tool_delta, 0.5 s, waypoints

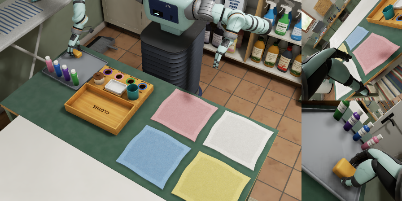R -466 1306 1567, 0 100 0, -57 0 -82, 35, tips 13 14 104, 18 62 106, 3 62 105. L 313 1097 1245, 0 100 0, 53 0 85, 81, tips 13 10 103, 18 -89 104, 3 -89 105. Base. Camera 1333, -1 74 67, 100 2 0

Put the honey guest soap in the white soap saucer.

R501500452500500500485t501511498i500493499m500495499 L500500500 B500500500
